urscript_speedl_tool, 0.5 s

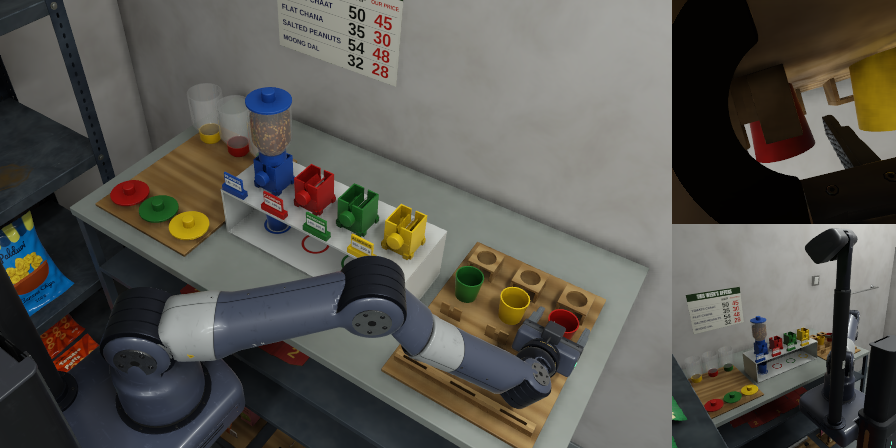R 444 993 762, 56 30 78, -81 0 58, 80. Base. Camera 1053, 0 69 72, 100 -1 0

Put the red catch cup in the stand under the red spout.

speedl(in_tool([0.001, 0.000, 0.001, 0.00, 0.00, 0.00]), a=5)
rq_move(137)
set_base([0.000, 0.000, 0.000])
